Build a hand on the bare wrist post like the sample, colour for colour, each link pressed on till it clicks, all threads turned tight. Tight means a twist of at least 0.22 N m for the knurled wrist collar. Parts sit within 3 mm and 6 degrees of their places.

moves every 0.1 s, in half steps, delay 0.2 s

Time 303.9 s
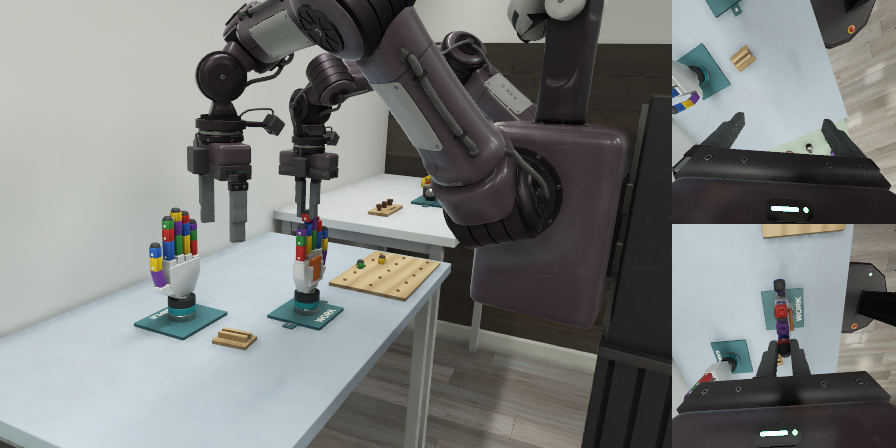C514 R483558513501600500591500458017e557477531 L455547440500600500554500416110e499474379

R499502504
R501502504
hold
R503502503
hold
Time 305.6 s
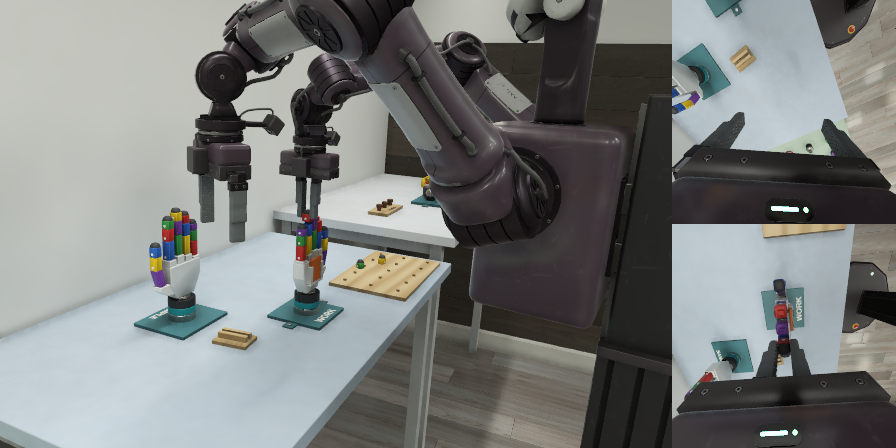C514 R483558513500600501591500458017e557477531 L455547440500600500554500416110e499474379

R500506498
R502510500
hold
hold
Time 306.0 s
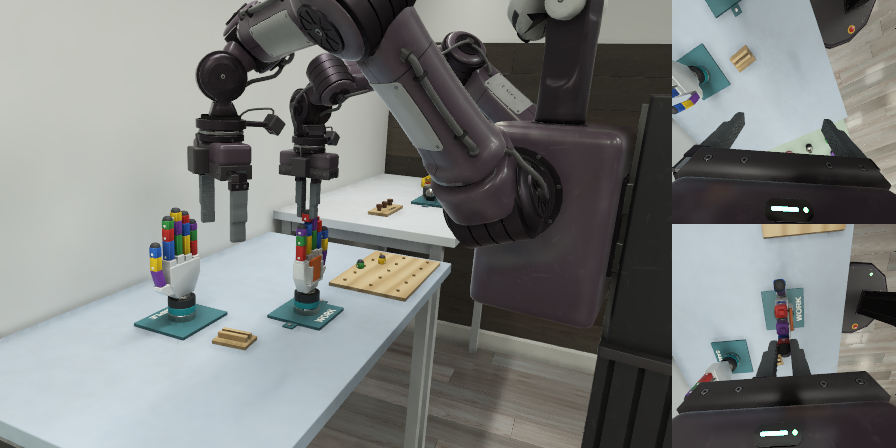C514 R483558513500600501591500458017e557477531 L455547440500600500554500416110e499474379

R501508496
R497504495
hold
R497502497
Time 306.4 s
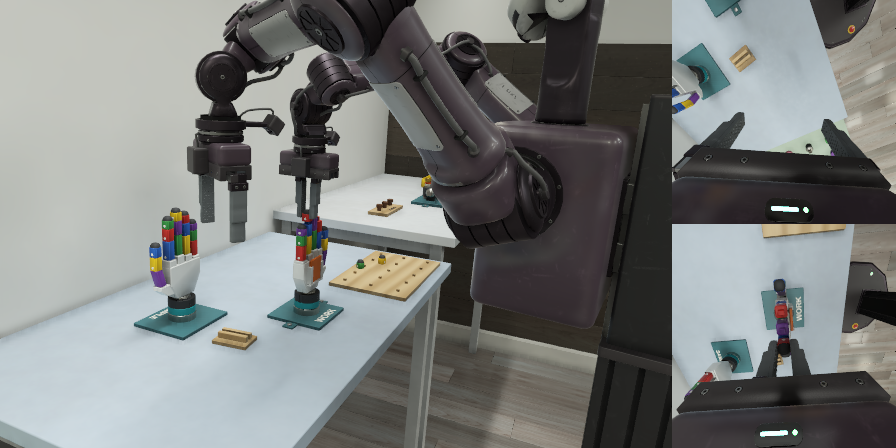C514 R483558513500600500591500458017e557477531 L455547440500600500554500416110e499474379

R496502499
R496502501
R498502502
R497502503e500498500
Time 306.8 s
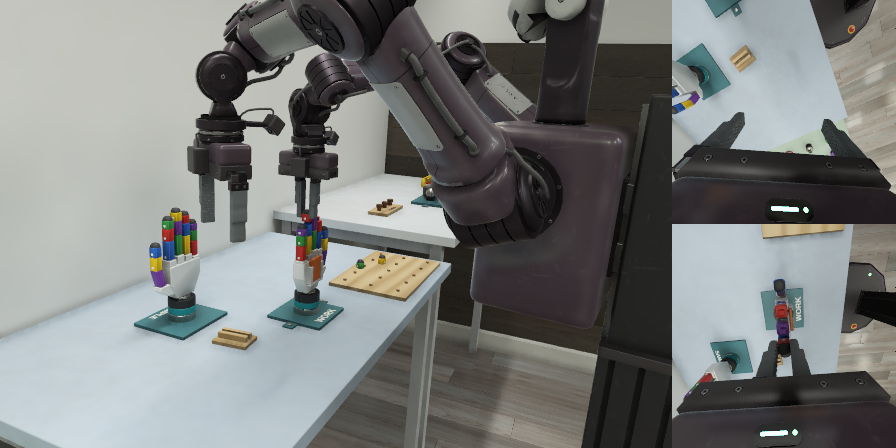C514 R483558513501600500591499458017e556477530 L455547440500600500554500416110e499474379

R499502504
hold
R501502504
hold
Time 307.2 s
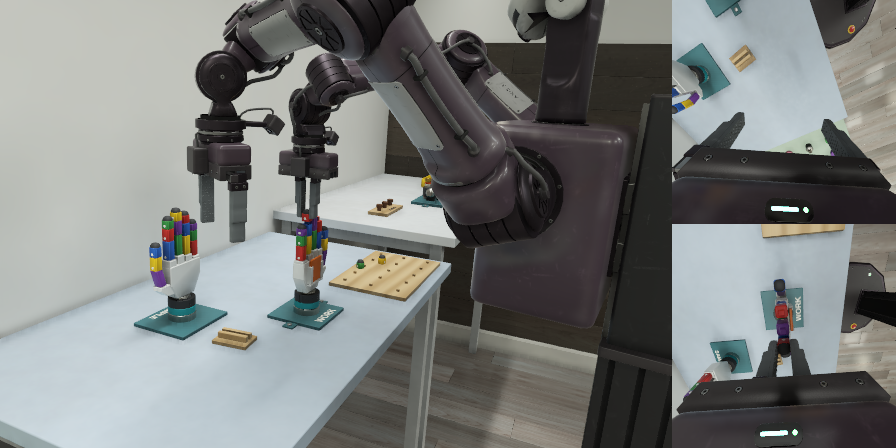C514 R483558513501600500591499458017e557477530 L455547440500600500554500416110e499474379

R503502505
R505502505
R505502503
hold
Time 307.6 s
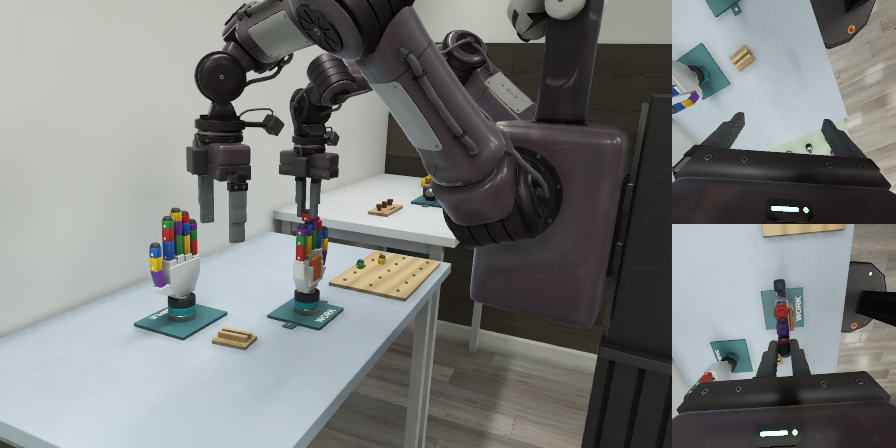C514 R483558513500600499591500458017e557476531 L455547440500600500554500416110e499474379

R508502502
R508502500
hold
R507502497
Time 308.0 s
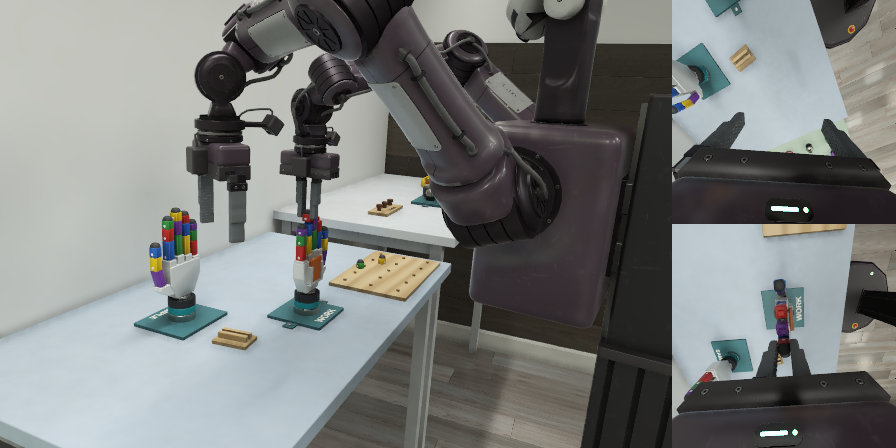C514 R483558513499600500591500458017e558476532 L455547440500600500554500416110e499474379

hold
R507502495
R505502495
R503502495
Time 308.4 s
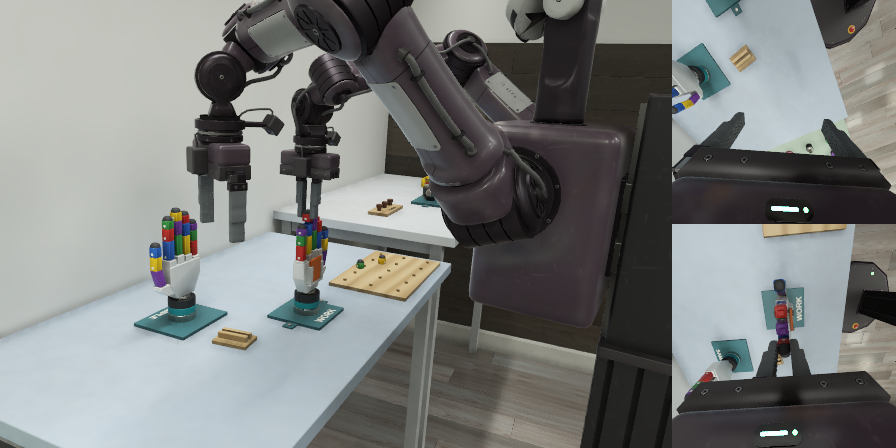C514 R483558513499600500591501458017e558476532 L455547440500600500554500416110e499474379

hold
R501502494
hold
R499502494
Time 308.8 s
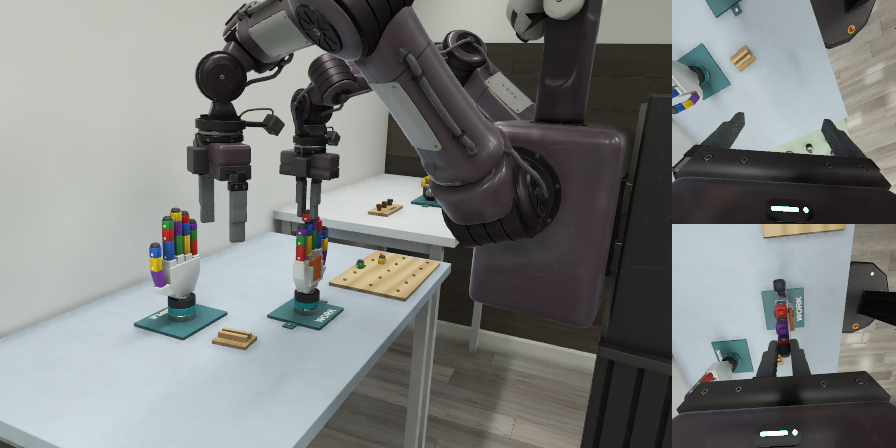C514 R483558513500600501591501458017e558476531 L455547440500600500554500416110e499474379

R499502496
R499504496
R500508498
R502510500
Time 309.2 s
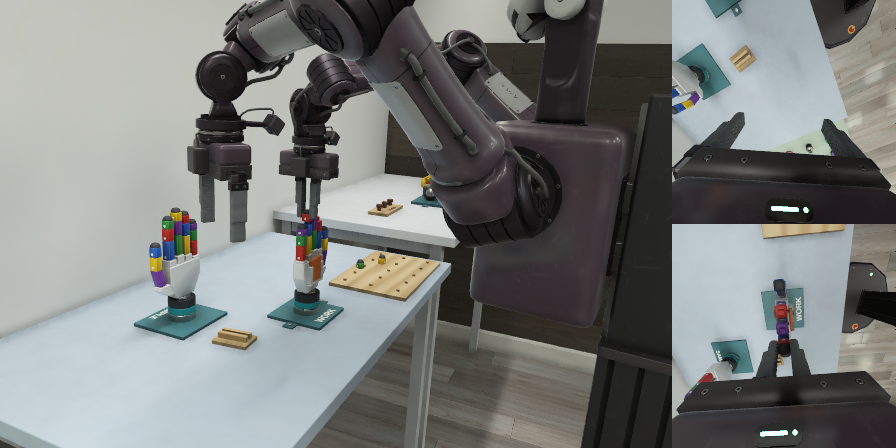C514 R483558513500600501591500458017e557476530 L455547440500600500554500416110e499474379

hold
R502512498
hold
hold
R502498498
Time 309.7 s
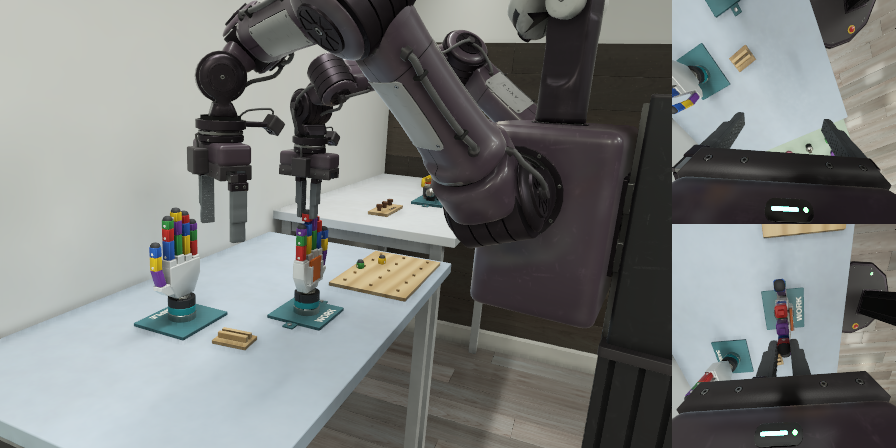C514 R483558513500600500591500458017e557477531 L455547440500600500554500416110e499474379

R502488498
R502486498
hold
hold
hold
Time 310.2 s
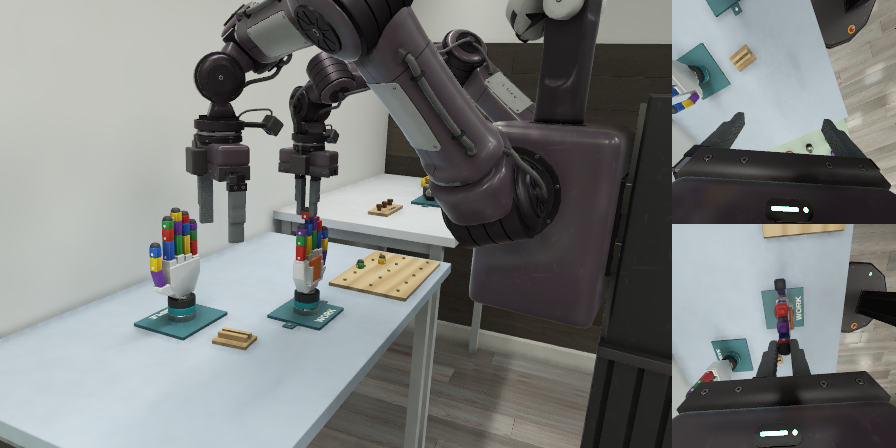C514 R483557513500600500591500458017e558476531 L455548440500600500554500416110e499474379

R503500503
R503502505
R503506503
R504508501
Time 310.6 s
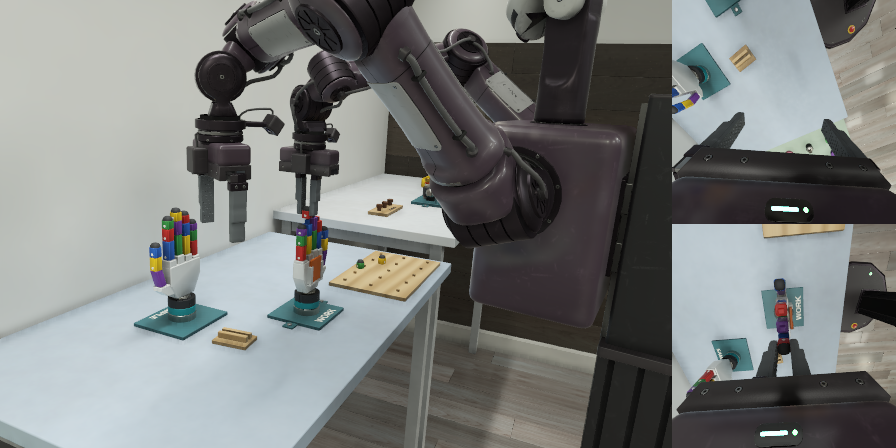C514 R483556513500600500591500458017e558476531 L455547440500600500554500416110e499474379

R504508499
R504508501
R503508503
hold
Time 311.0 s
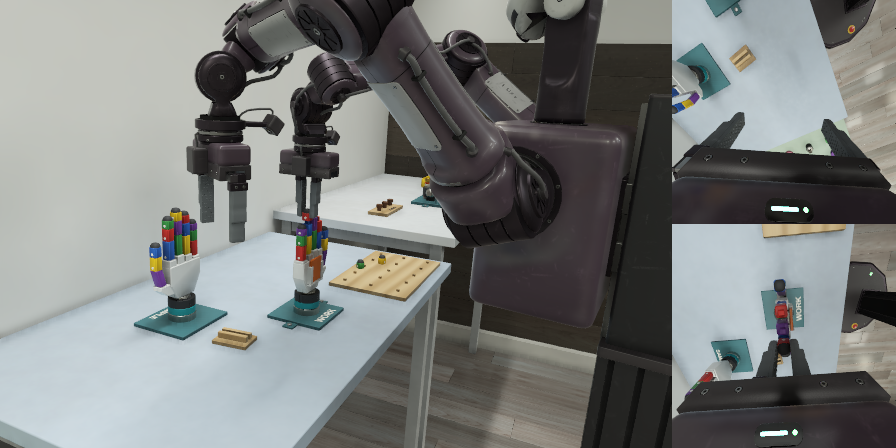C514 R483558513500600500591500458017e558476532 L455547440500600500554500416110e499474379

hold
R504516501
R504526501
R504534501
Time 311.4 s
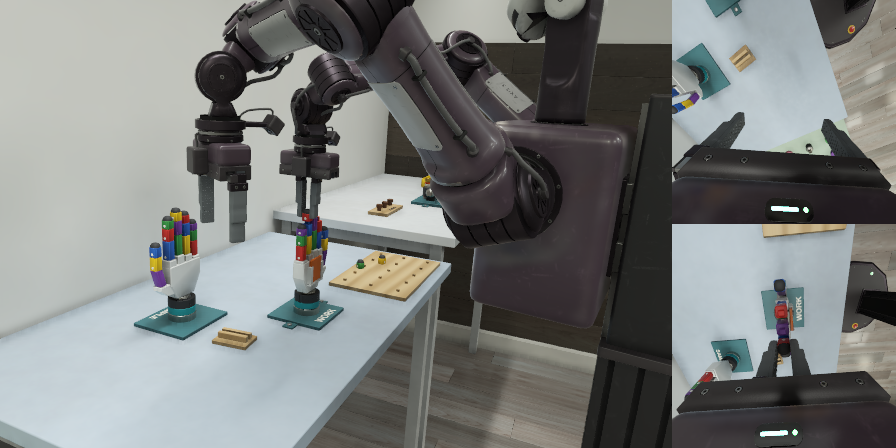C514 R483558513500600500591500458017e558477532 L455547440500600500554500416110e499474379

R504538501
hold
hold
R504514501500500498510
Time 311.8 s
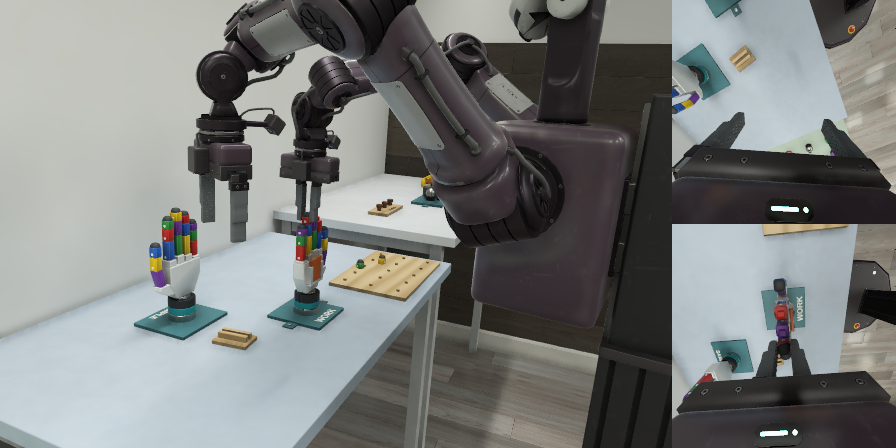C514 R483560513499600500591501458017e557478533 L455547440500600500554500416110e498474379

R504502501
R504500501
hold
hold
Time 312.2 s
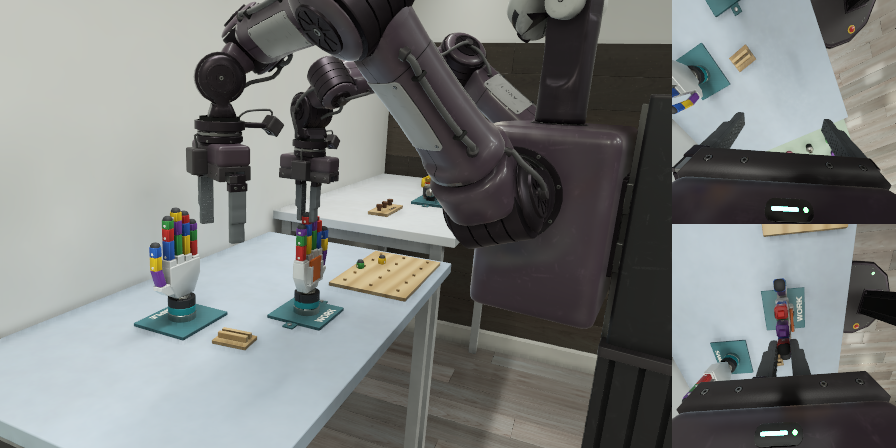C514 R483560513500600500591500458017e557478532 L455548440500600500554500416110e498474379

R504498501
hold
hold
hold
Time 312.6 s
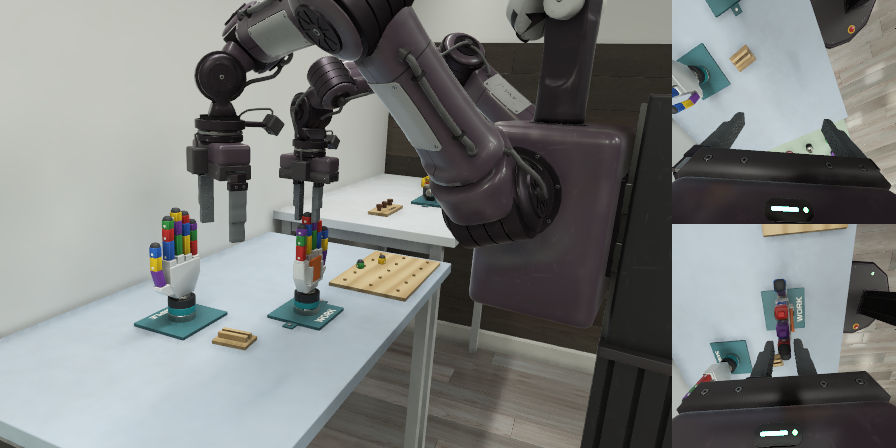C514 R483560513500600500591500458027e557478532 L455547440500600500554500416110e499474379

R506478501
R507456506500498500500
R516448522500490500500e520474486
R527454543500482500500e531472499
R540478567500472500500e540480521
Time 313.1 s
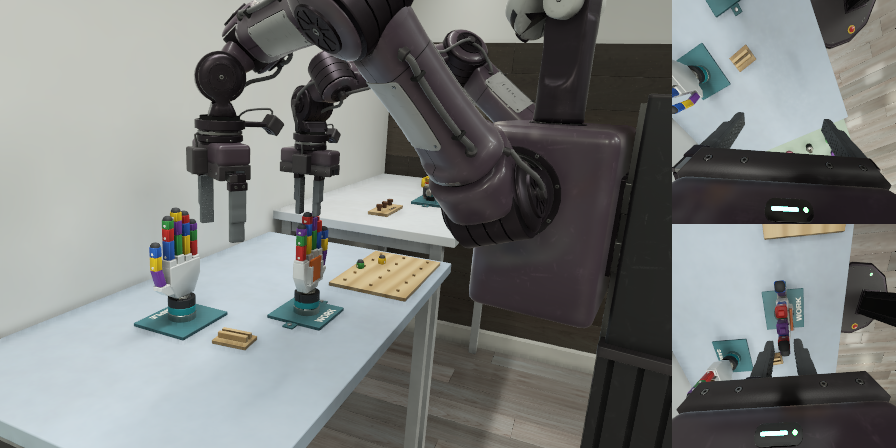C514 R484555513500600500591500459027e558475531 L455547440500600500554500416110e499474379

R550504585500466500500
R553522590500462500500
R552532588500462500500
R549540583500462500500e534516551
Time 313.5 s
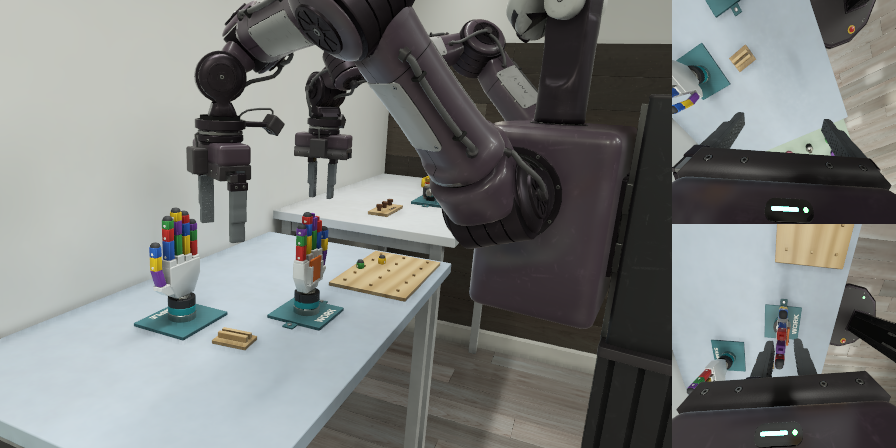C514 R491550527500600500597500477027e568471536 L455547440500600500554500416110e499474379

R549544583500462500500e531524552
R549550583500462500500e529532554
R549552581500462500500e529538554
R547552581502462500500e527542551
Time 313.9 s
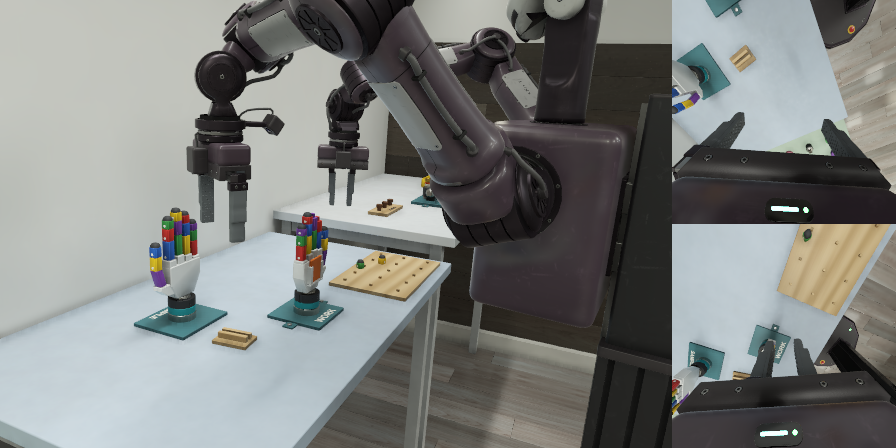C514 R501559546500600500600500506027e578473548 L455547440500600500554500416110e499474379

R548552579502462500500e528546547
R546554576500462500500e526542541
R546556578500460500500e524544538
R544556578502460500500e523548536
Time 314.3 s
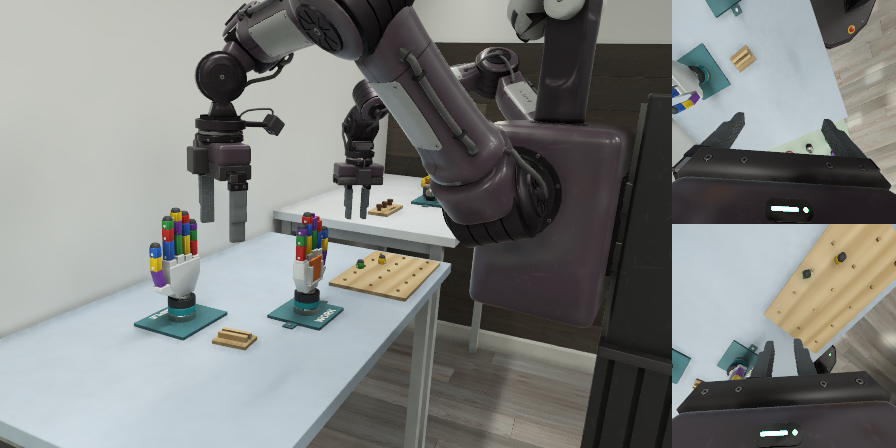C514 R511570564500600500594500535027e586482559 L455547440500600500554500416110e499474379

R544558576502462500500e522550532
R545558574502462500500e522554532
R545560574500462500500e520558529
R543558573500470500500e515556524
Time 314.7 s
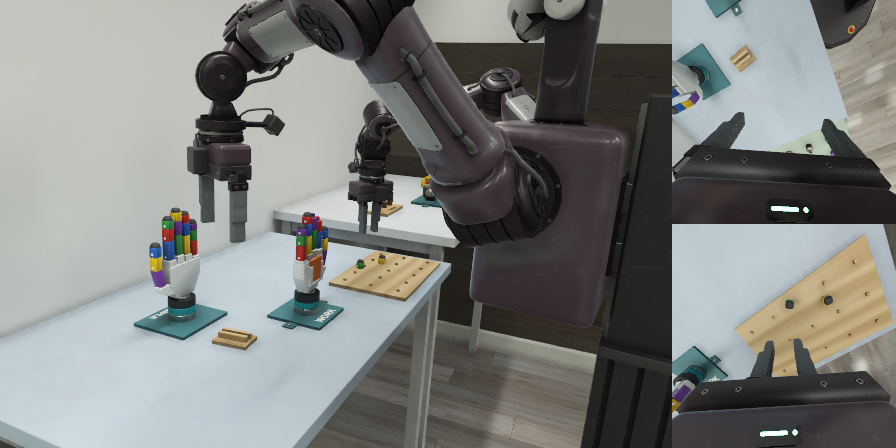C514 R521583581500600500579500561027e592492568 L455547440500600500554500416110e499474379

R540554569502478500500e512546517
R530542550502488500500e504532511
R520528531e499522506
R509512514e497514503
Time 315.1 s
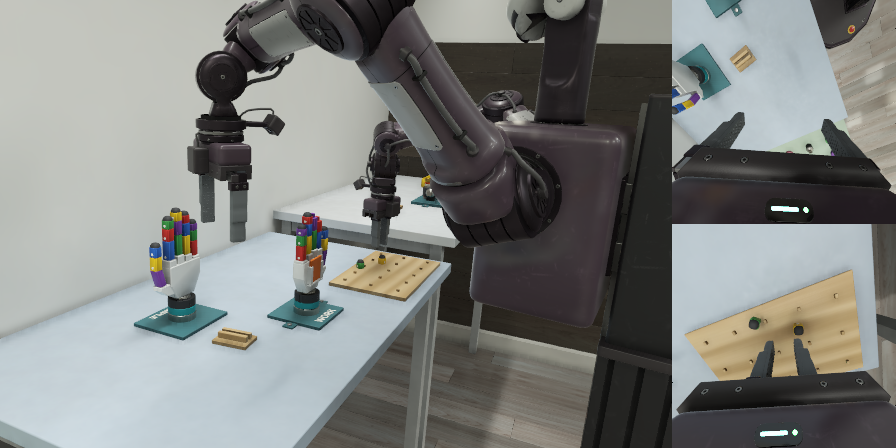C514 R530596597500600500563500577027e597504573 L455547441500600500554500416110e499474379

hold
hold
hold
hold
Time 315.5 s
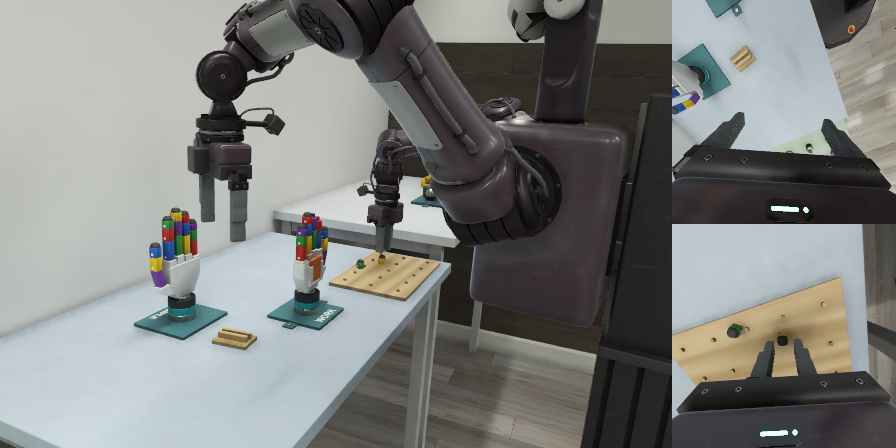C514 R532600602500600500562500578027e598507574 L455547441500600500554500416110e499473379

R502498498
R501498496
hold
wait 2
R501510496
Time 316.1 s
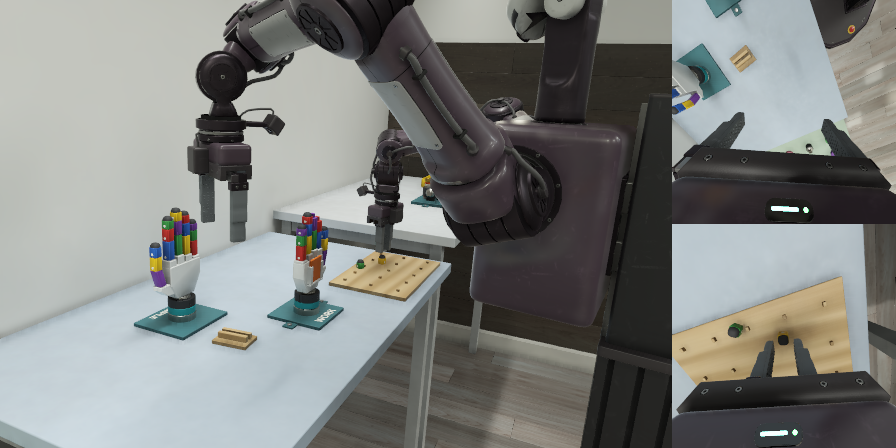C514 R532600602500600500562500578027e598507574 L455547441500600500554500416110e499474379

R501522496500502500500
R502528498
R502526500500500500473e495528505
R502518498
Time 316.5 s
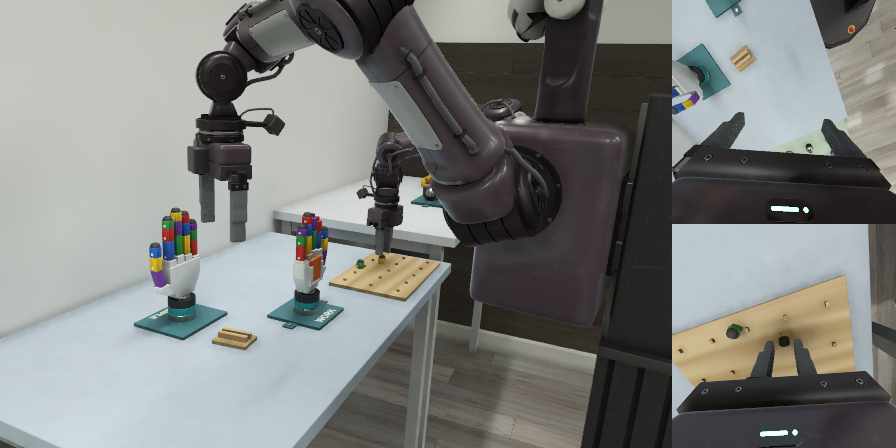C514 R532603601500600500563500578027e597508574 L455547440500600500554500416110e499474379

R502510498
hold
hold
hold
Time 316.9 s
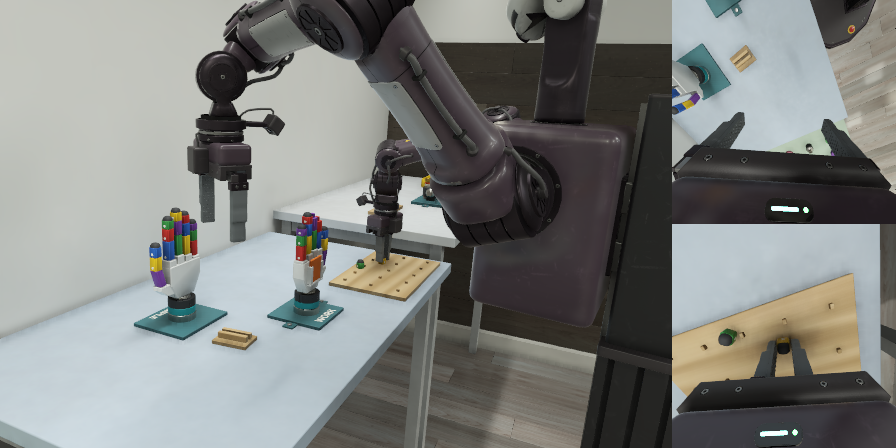C514 R532607602500600500563500578017e597512575 L455547441500600500554500416110e499474379

hold
hold
R499478496
R496452489500504500500
R488430473500518500500
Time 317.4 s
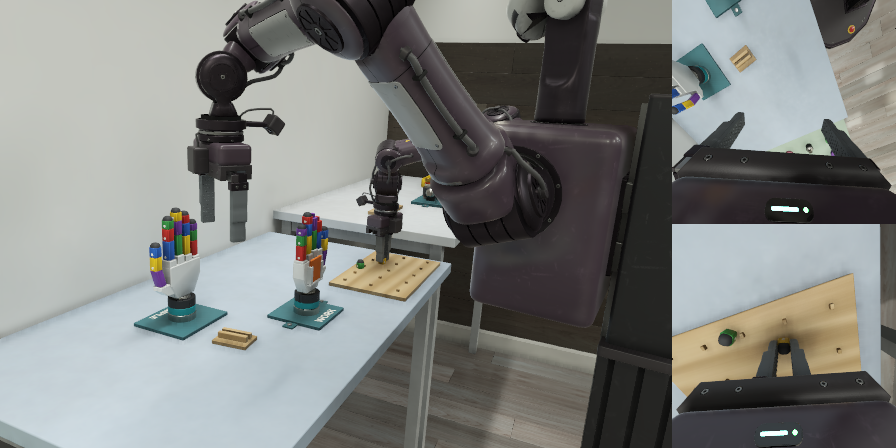C514 R532607601500600500563500578017e597512575 L455547441500600500554500416110e499474379

R478418454500530500500
R467418439500536500500e485458486
R463424430500540500500e473452482
R460430423500540500500e466450478
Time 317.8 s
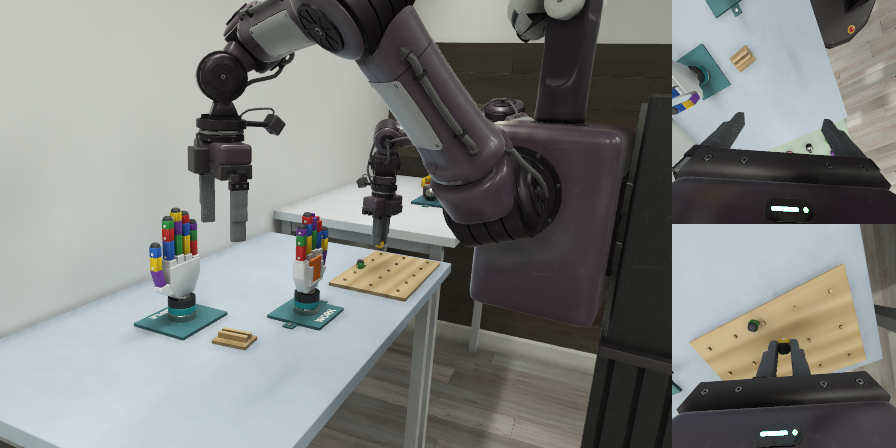C514 R528592594500600500574500567017e598507574 L455547441500600500554500416110e499474379

R459436421500540500500e462444471
R457440418500542500500e459444466
R456444416498542500500e457450465
R456448416498540500500e454452461
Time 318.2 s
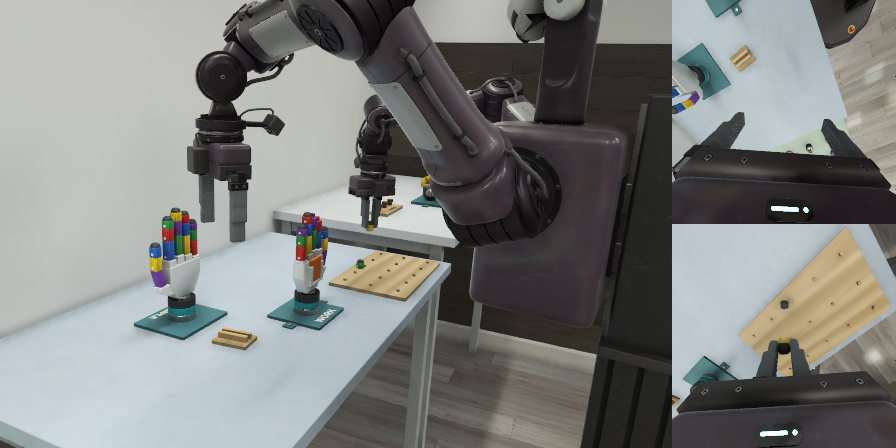C514 R519577578500600501591500541017e593495569 L455547440500600500554500416110e499474379

R454450416500540500500e453454454
R454452414500542500500e453460454
R454452414500542502500e453464452
R452454413500540502500e452468448
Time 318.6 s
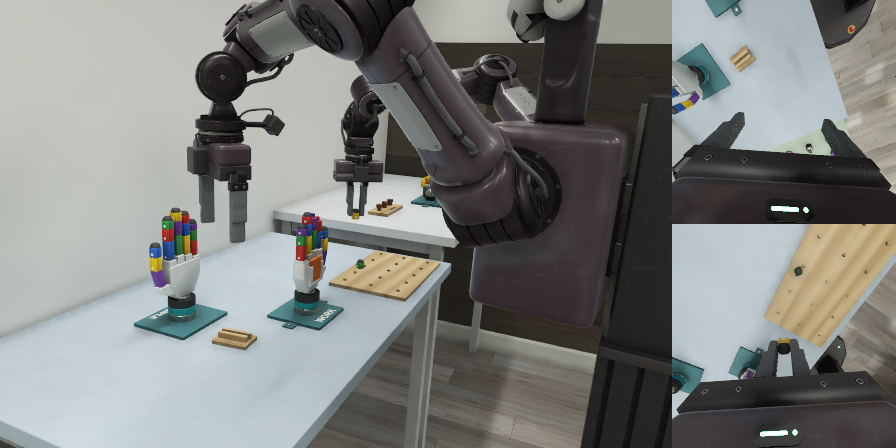C514 R509566559500600501599500511017e584484560 L455547440500600500554500416110e499474379

R453458411498540500500e450468439
R453462411498542500500e448474439
R453466411500540500500e451480437
R454470414500532502500e451488437
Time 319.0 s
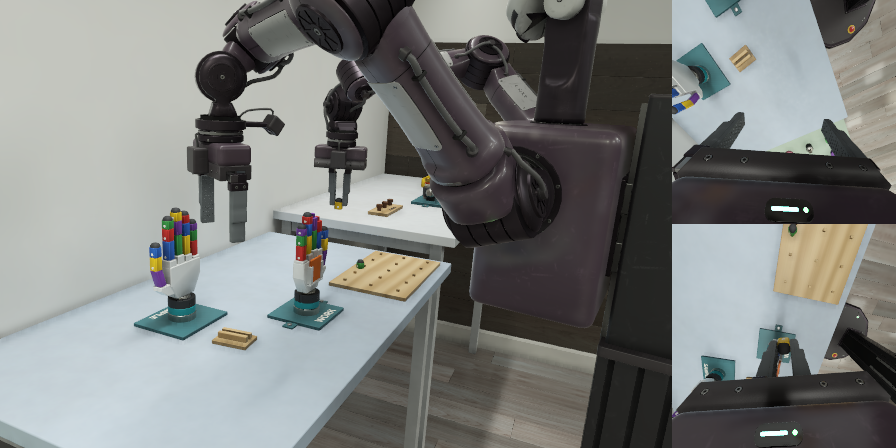C514 R498556540500600500598500480017e575476549 L455547440500600500554500416110e499474379

R455478418500524502500e453494438
R467494437500514500500e466498451
R482506461e474502469
R493506484e486504489
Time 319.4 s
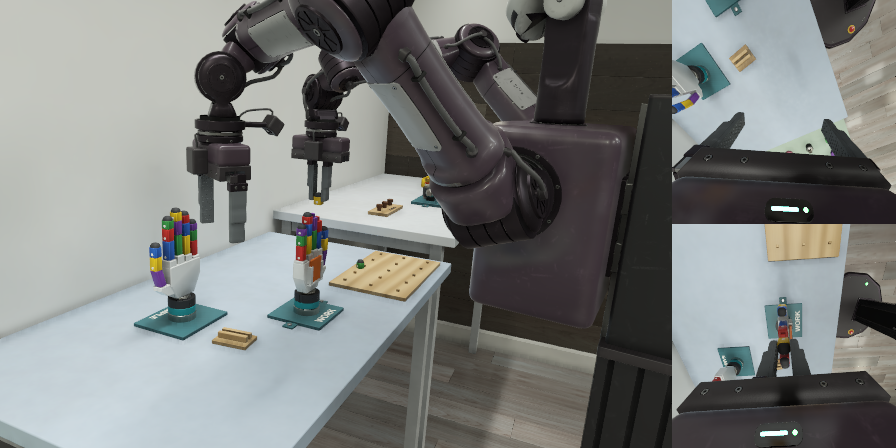C514 R487551521500600500591500459017e564473535 L455547440500600500554500416110e499474379

R501502496e494504499
R504500501e498504500
hold
hold
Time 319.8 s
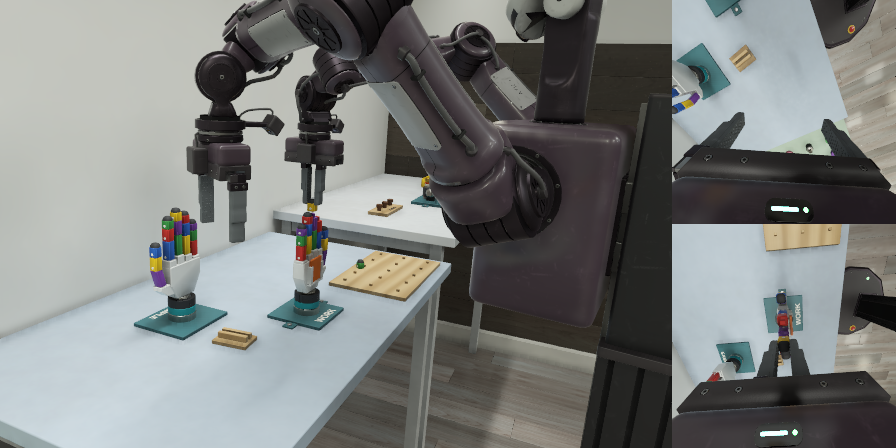C514 R486552517500600500591500458015e561472531 L455547440500600500554500416110e499473379

R502502500
R503504503
R503506503
R503508503
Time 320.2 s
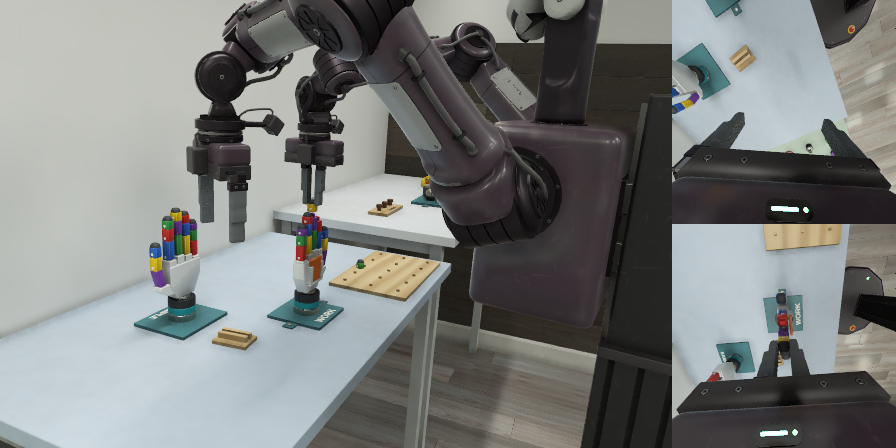C514 R485552517500600500591500458015e561473531 L455547440500600500554500416110e499474379

R504508501
R502508500500500502500
hold
hold
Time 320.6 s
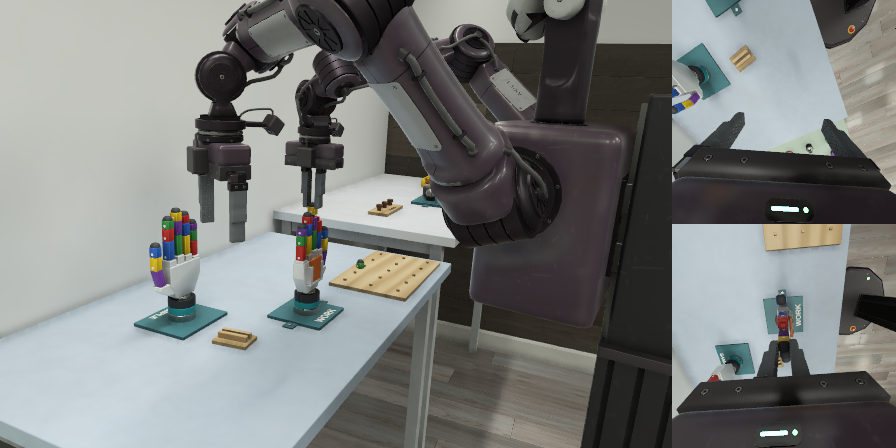C514 R486554518500600500591500458015e561473532 L455547440500600500554500416110e499474379

hold
R502516498
R502526498
R502530498
R502530498
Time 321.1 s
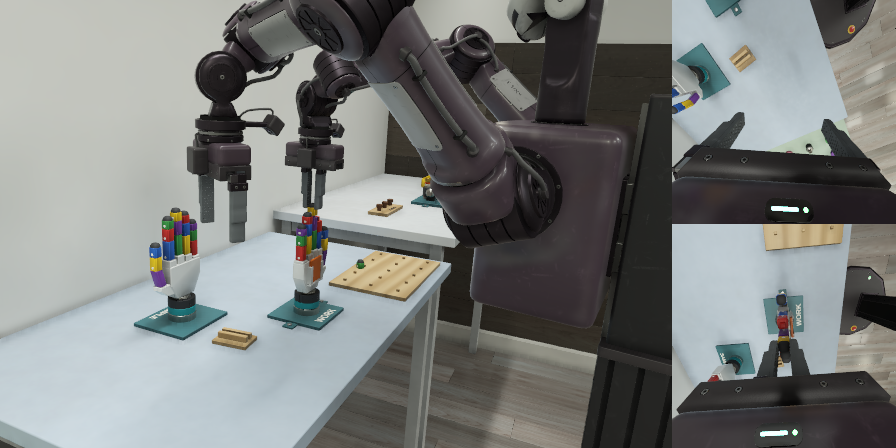C514 R486555518500600501591500458015e561474532 L455547440500600500554500416110e499474379

R502532498
hold
hold
hold
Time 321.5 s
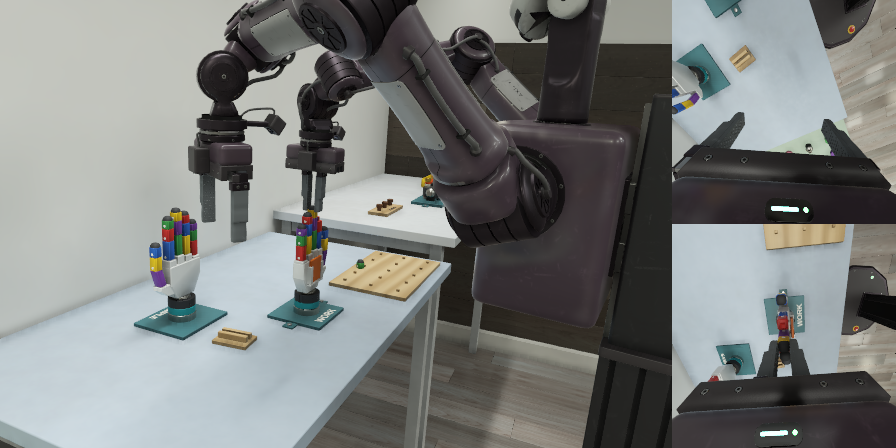C514 R486555518499600501591502458015e561474533 L455547440500600500554500416110e498474379

R502516498498498498512
R502502498
R502498498
hold
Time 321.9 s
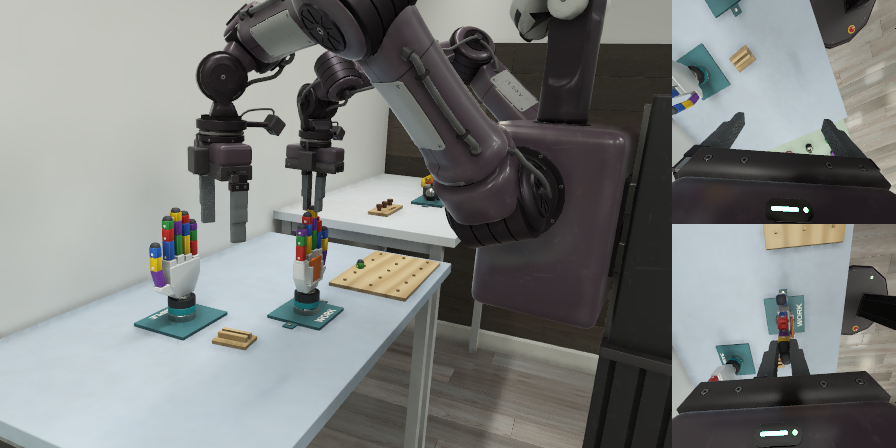C514 R486555518499600501591501458015e560475533 L455548440500600500554500416110e498474379

hold
hold
hold
hold
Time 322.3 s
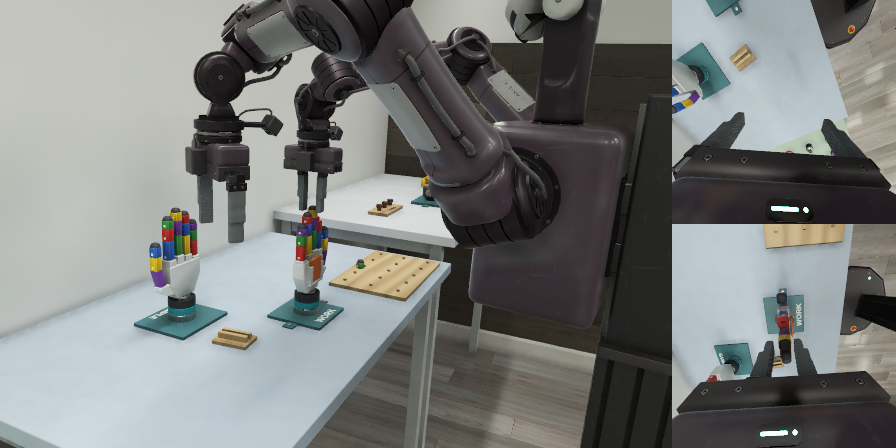C514 R485555517500600500591500459027e561474533 L455547440500600500554500416110e499474379

hold
hold
hold
hold
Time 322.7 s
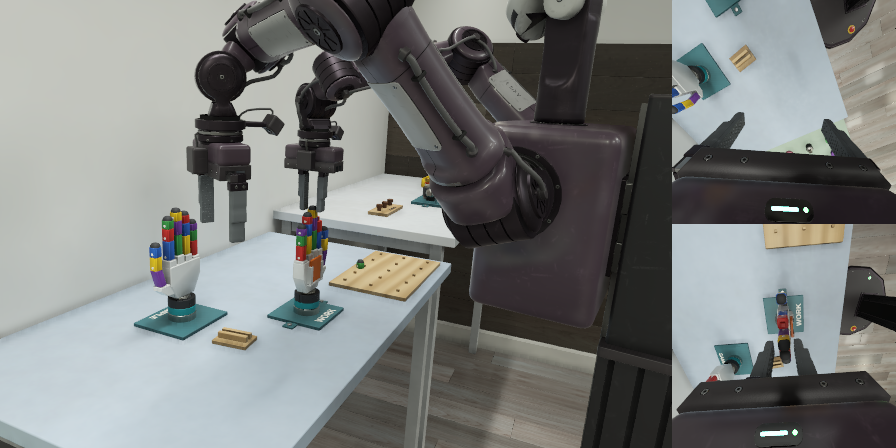C514 R485555517500600500591500459027e561474533 L455547440500600500554500416110e499474379

hold
R503500503
R505500503
hold
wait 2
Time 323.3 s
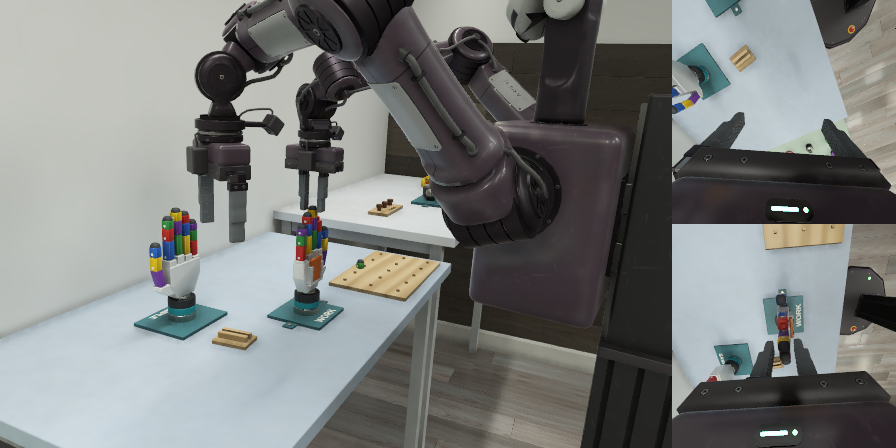C514 R486555518500600500591500459027e561474533 L455547440500600500554500416110e499474379

R503478503500502500500
R506460510
R516466528500506500500
R527484551500512500500
R535510574500518500500e528502537
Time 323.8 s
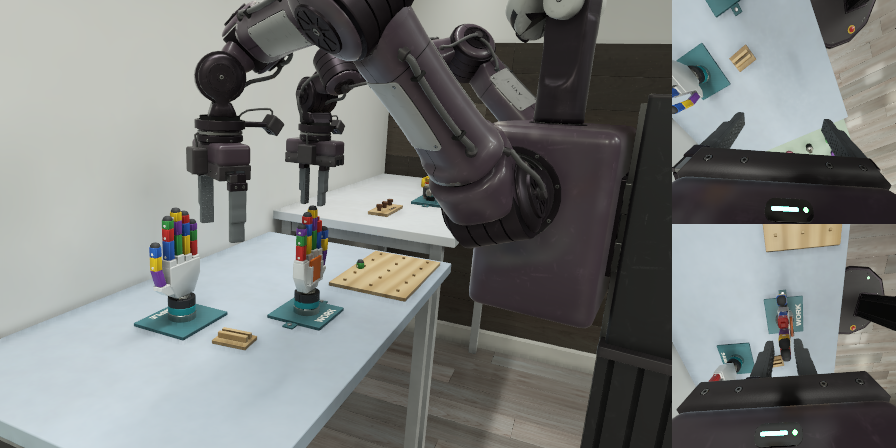C514 R486551519500600500591500458027e562473532 L455547440500600500554500416110e499474379

R540534585500522500500e530512550
R542548587500524500500e528522558
R540556585500526500500e526528555
R539560583500526500500
